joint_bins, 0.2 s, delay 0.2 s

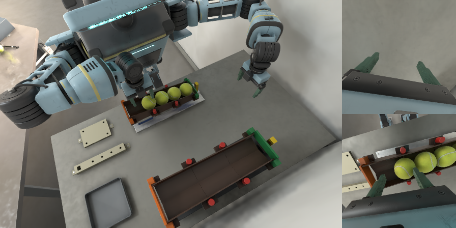R joints 145 25 -96 130 -71 79 102, 327 -59 161, 1 1 -100, 0 100 1, 74. L joints 131 72 -97 107 -86 92 126, 470 405 111, -1 0 -100, 100 0 -1, 104. Torso joints 357. Base. Camera 764 -93 794, -44 15 -89, 45 89 -7

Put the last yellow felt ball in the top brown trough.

135 126 137 121 141 135 125 171 128 128 128 128 128 128 128 240 128 128 128 128
